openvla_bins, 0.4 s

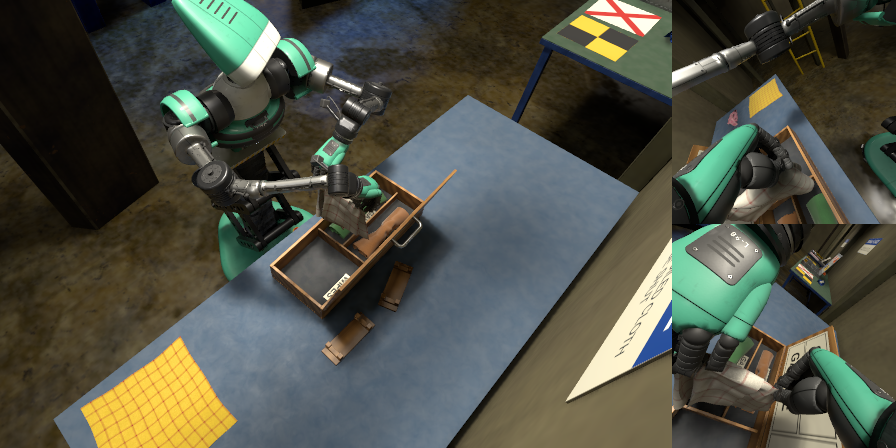R 67 -58 1228, -3 56 83, 74 -54 39, 0, tips 17 42 125, 22 53 126, 5 45 124, -12 47 121, -28 49 109. L -38 -144 1284, -5 55 84, 70 -58 42, 0, tips 12 -59 117, 20 -51 122, 3 -65 124, -12 -58 121, -27 -60 109. Base. Camera 2069, 2 -57 -82

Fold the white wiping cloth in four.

128 128 128 128 128 128 0 128 128 128 128 128 128 128 128 128 128 128 128 128 128 128 128 128 128 128 128 128 0 128 128 128 128 128 128 128 128 128 128 128 128 128 128 128 127 65 128
